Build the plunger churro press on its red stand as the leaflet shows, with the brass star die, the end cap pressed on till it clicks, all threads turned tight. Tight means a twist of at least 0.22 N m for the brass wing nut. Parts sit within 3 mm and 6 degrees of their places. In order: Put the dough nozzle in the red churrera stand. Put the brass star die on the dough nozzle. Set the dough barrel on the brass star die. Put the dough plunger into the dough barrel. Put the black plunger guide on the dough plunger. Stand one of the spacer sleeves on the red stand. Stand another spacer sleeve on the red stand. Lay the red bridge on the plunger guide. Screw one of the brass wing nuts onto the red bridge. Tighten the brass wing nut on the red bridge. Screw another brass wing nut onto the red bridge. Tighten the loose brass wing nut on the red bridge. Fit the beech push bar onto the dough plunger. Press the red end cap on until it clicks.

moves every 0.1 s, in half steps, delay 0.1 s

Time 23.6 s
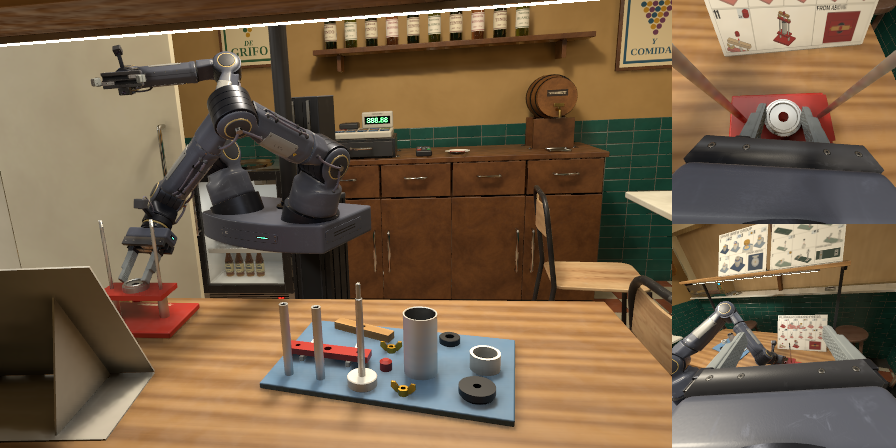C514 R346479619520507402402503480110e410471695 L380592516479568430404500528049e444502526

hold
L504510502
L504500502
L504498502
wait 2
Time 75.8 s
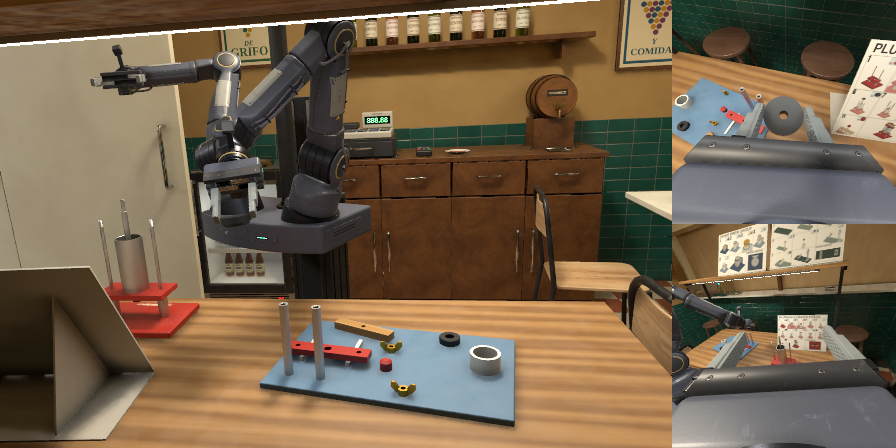C514 R346478618520507402402503480110e410470695 L444547478509560420400508495057e496463547

L402468554506512504500
L404472554506512506500
L402474556508512505500
L402474558508512505500
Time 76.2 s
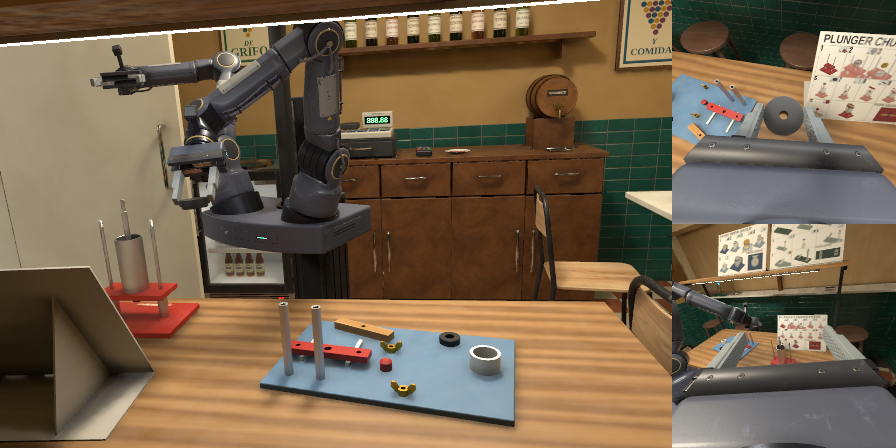C514 R346479618520507402402503480110e410470695 L423540490500564423400505504057e488464546

L400478562508512505500
L402480562508512505500
L402484562506510504500e439518489
L404488562504506504500
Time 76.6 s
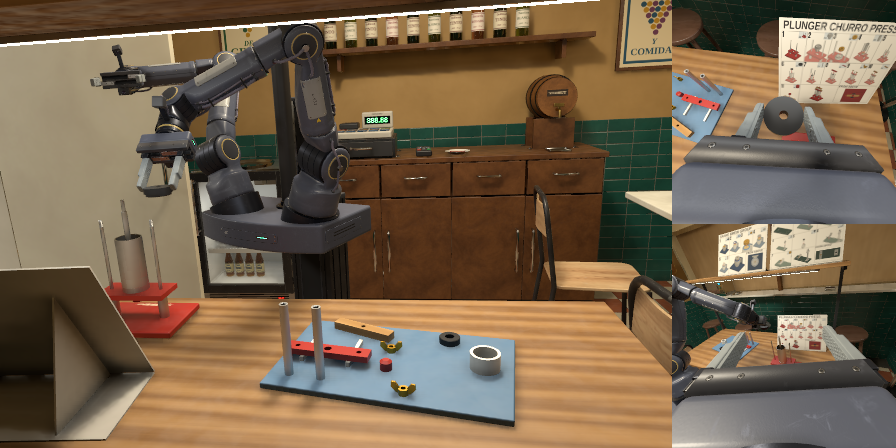C514 R346479618520507402402503481110e410471695 L401536503491568428401501513057e477466544

L410496557502504502500
L422502552
L445514538
L471520520
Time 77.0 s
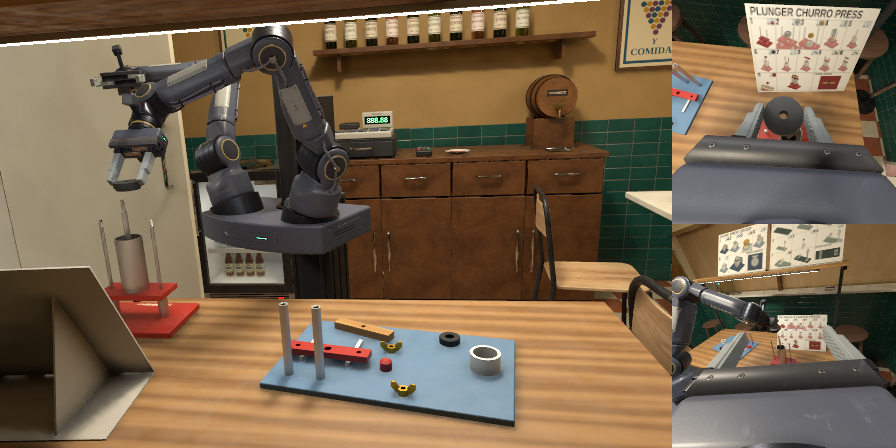C514 R345479618520507402402503481110e410471695 L383536514489570429401501515057e461471544

L490514507
L500504502
hold
hold
